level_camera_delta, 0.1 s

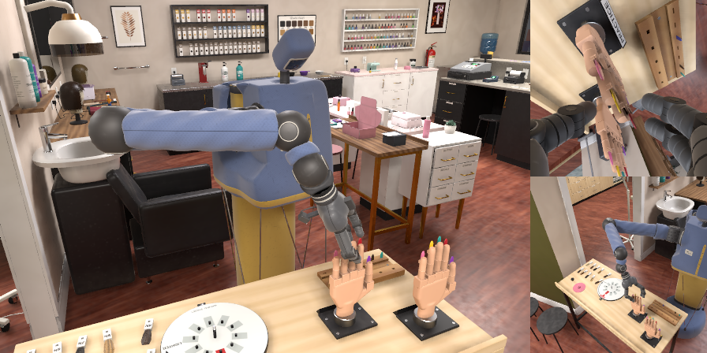R 213 524 853, 46 86 21, 11 -29 95, 53, tips 0 -37 177, 15 35 178, -15 42 178. Base. Camera 767, -1 36 93, 100 2 0

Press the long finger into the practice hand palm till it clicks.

R500475492500499500498t500500500i500501500m500494500 B500500500
